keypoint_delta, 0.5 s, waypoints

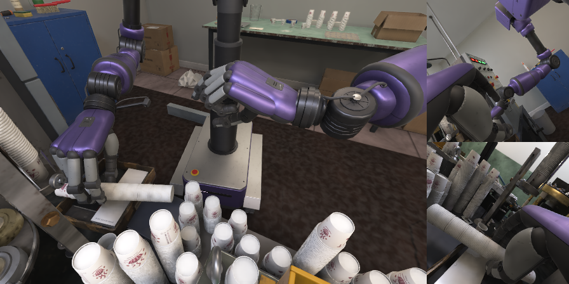R -330 497 348, 1 92 -40, -3 -39 -92, 46, tips 27 46 217, 41 119 219, 11 118 219, -17 71 107, -37 70 96. L -10 298 493, -71 64 29, 60 76 -24, 46, tips 27 -32 217, 26 -131 219, 11 -76 130, -17 -70 116, -37 -68 104. Camera 1154, 1 66 75, 100 -1 0

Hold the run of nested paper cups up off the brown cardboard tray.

R502509538496461403497441451t500507499i499497499m500496499r500501492l499502494 L500500500497496501502503499t500500501i500500500m500500500r500500500l501500500
